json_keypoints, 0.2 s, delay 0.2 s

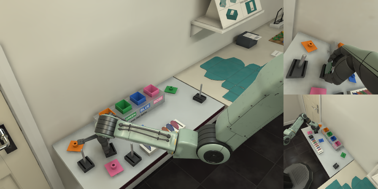R 629 231 59, 1 -1 -100, 86 -50 2, 41, tips 20 25 149, 31 89 150, 8 81 148, -14 52 68. Base. Camera 34 570 843, 57 -54 -62, -71 -70 -4
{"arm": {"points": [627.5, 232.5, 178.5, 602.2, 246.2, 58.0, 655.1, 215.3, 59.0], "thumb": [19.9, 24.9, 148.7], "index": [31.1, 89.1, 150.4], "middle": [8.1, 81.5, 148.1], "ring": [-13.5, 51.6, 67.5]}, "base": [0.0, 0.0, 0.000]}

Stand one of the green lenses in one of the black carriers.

{"arm": {"points": [625.6, 233.4, 175.4, 608.1, 242.4, 54.8, 647.6, 218.9, 56.1], "thumb": [21.3, 35.2, 147.0], "index": [30.0, 79.9, 148.7], "middle": [8.1, 81.5, 148.0], "ring": [-13.5, 51.7, 67.5]}}
